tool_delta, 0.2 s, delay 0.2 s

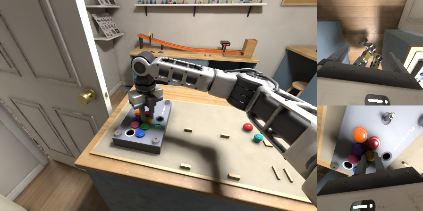R -43 341 390, 0 100 0, 85 0 53, 23. L -409 223 -10, 0 100 0, 42 0 91, 110. Base. Camera 417, 0 59 81, 100 0 0

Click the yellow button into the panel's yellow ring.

R500500499500500500515 L501501500 B500500500
